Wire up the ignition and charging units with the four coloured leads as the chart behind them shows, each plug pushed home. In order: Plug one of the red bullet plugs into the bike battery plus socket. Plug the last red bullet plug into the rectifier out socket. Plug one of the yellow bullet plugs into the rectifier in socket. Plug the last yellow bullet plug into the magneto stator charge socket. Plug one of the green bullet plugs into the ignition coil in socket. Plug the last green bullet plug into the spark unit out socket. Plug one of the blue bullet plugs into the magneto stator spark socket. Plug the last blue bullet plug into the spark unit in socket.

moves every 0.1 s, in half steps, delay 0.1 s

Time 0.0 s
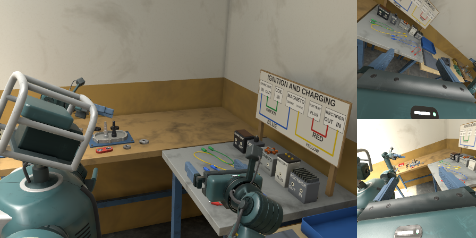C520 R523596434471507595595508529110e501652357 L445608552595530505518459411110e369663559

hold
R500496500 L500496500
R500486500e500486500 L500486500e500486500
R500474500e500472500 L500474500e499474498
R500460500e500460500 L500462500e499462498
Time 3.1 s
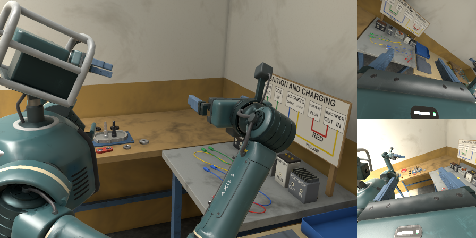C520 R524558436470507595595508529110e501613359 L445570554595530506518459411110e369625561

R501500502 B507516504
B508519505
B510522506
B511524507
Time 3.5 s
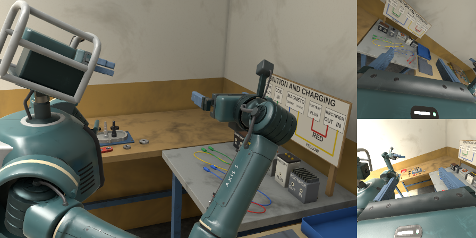C520 R526558444469507595595507530110e504613367 L446570561595530507519459411110e370625567

B512526507
B513528507
B514530508
B515533509
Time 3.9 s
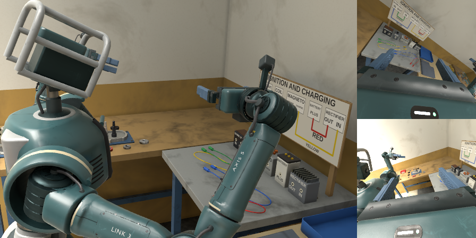C520 R529558456468507594594508532110e510613380 L447570571595530509521459411110e371625577

B516534510
B516536510
B517537510
B517538510
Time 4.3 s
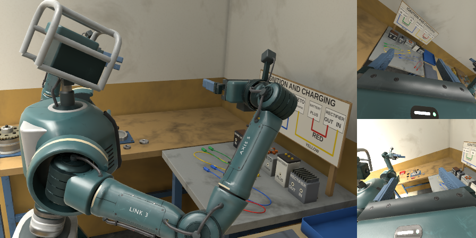C520 R534558476465507593593508535110e516613398 L448570589595530511524459412110e372625591

B518539511
B518541511
B519541511
B519541511
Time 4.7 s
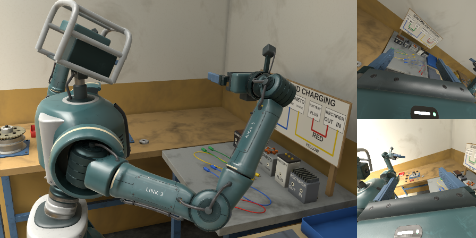C520 R537558494462507592592508537110e523613418 L449570605594530514526459413110e372625607

B519542511
B518542511
B518541511
B519540511
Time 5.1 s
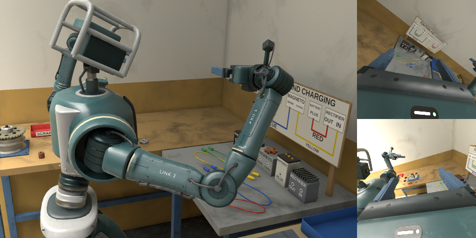C520 R542558519459507591591508541110e529613440 L449570627594530517529459414110e373625624

B519540511
B518540511
B517539511
B516537510
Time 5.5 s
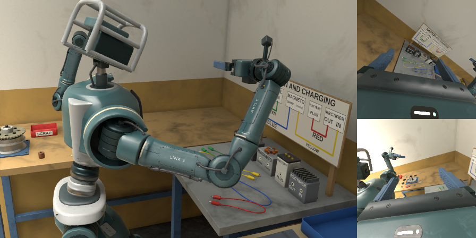C520 R545558541456507589590508544110e535613462 L449570646593530520532459415110e373625641

B516536510
B516534509
B515532509
B514530508
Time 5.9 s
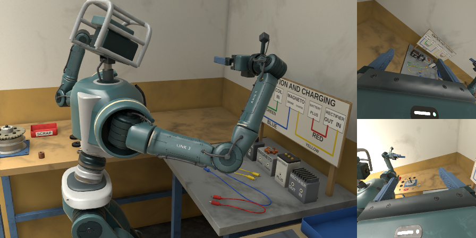C520 R547558561453507588588508546110e539613481 L448570663593530523534459416110e372625655

B513529508
B512526507
B511524506
B510521506
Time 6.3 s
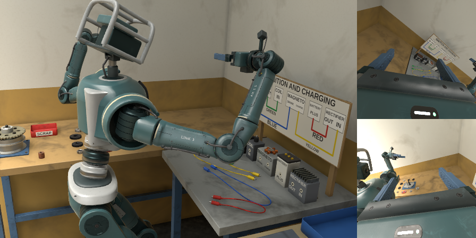C520 R548558577451507587587508548110e542613497 L447570676592530525536459416110e371625667

B508518505
B507516504
B506513503
B505510503
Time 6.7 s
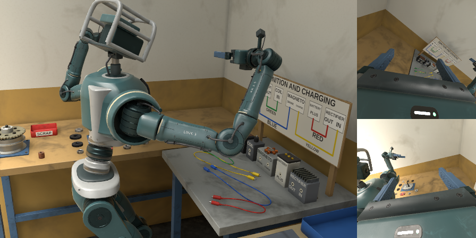C520 R549558587450507586587508549110e544613507 L446570685592530527537459417110e370625675

B503507502
B502504501
hold
hold
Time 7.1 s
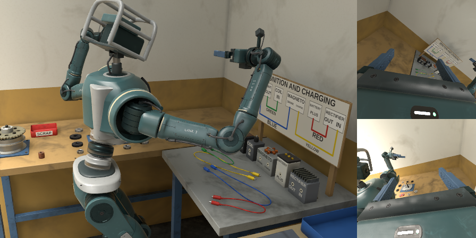C520 R549558592450507586586508550110e545613512 L446570689592530527538459417110e370625678

hold
hold
hold
hold
hold
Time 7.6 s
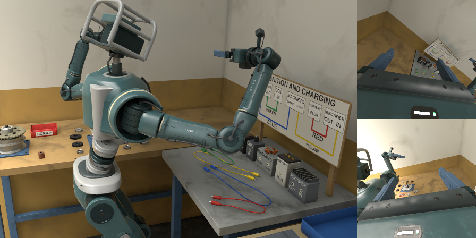C520 R549558592450507586586508550110e545613512 L446570689592530527538459417110e370625678

R500504500499500498500
R505522503496502491500
R513552503491506480500e493502473
R521584501483510467500e489502459
R527616493476508457500e484502446
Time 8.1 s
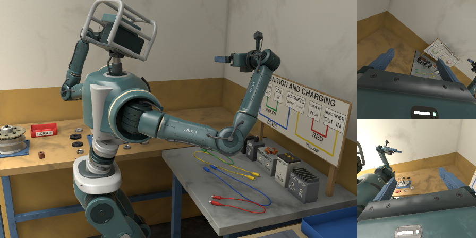C520 R550563592452513587588503548110e544613510 L446570689592530527538459417110e370625678

R532646481470504448500e479498435
R534670462463498444500e473496426
R532688438456490441500e465496422
R526698411451480445500e459492420
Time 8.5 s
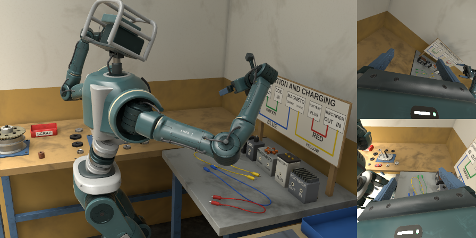C520 R556592588465546582586481547110e540614496 L446570689592530527538459417110e370625678

R515700382448470449500e449494416
R498688364448462460500e447492423
R481670354451458471500e445490430
R466646354456456482500e444484436
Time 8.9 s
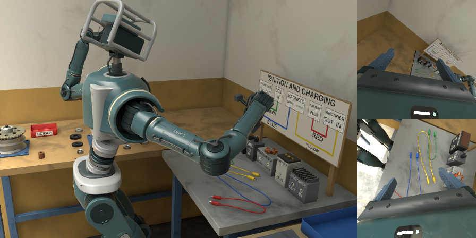C520 R559637561475584548562475575110e530613479 L446570689592530527538459417110e370625678

R456622361461456492500e446482444
R454592378468462498500e454484456
R456566402476468504500
R466546430485478504500
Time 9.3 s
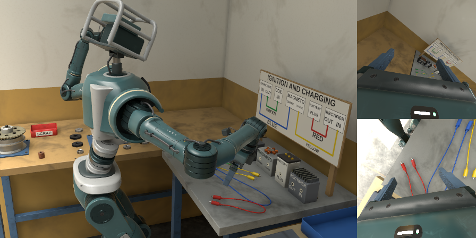C520 R550661534470594517536494593110e519609467 L446570689592530527538459417110e370625678

R479524460490486503500
R492510484
hold
hold
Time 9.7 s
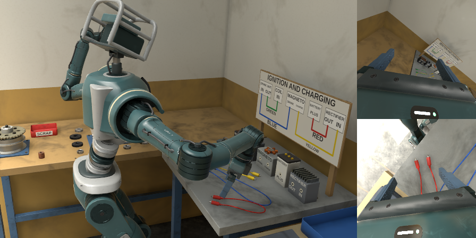C520 R546665526467594509527500596110e515609464 L446570689592530527538459417110e370625678

hold
R497506503500500500460
R493516504500498500460
R491524506500494500460
R491526506500494500460
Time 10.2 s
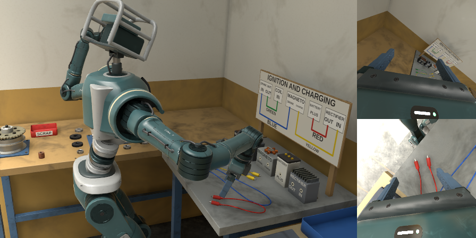C520 R546667527467594509527500596095e515609464 L446570689592530527538459417110e370625678

R489526507502494499460
R489526505502494499460
R488526503500494500466
R491526504500494500500
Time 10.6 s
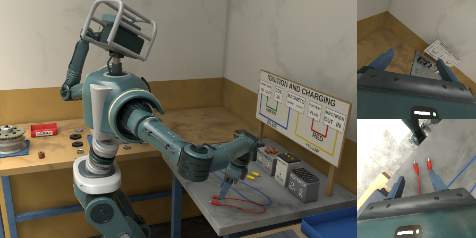C520 R543672528467594508522499597059e515610465 L446570689592530527538459417110e370625678

R491526504
R490528503500496500500
R490528503
R490526503
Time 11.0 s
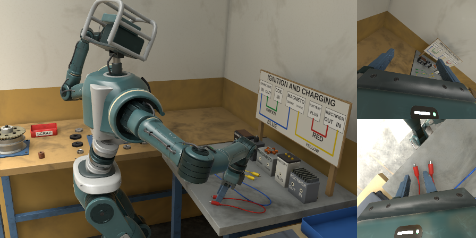C520 R541678529467594507519500598034e516612465 L446570689592530527538459417110e370625678

R492524502
R494522502
R496520501
R498514501
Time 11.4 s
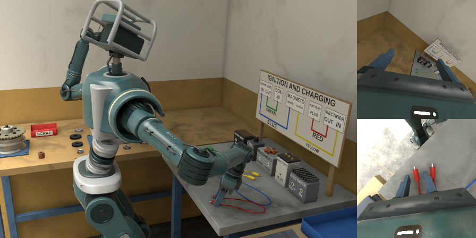C520 R540683529467594507518500598034e516613465 L446570689592530527538459417110e370625678

R500508500
hold
hold
R500504500500500500466
hold
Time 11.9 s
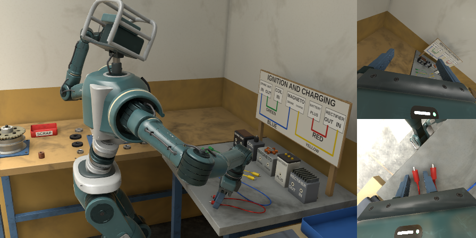C520 R539684529466594506518500598034e516614466 L446570689592530527538459417110e370625678

hold
hold
hold
hold
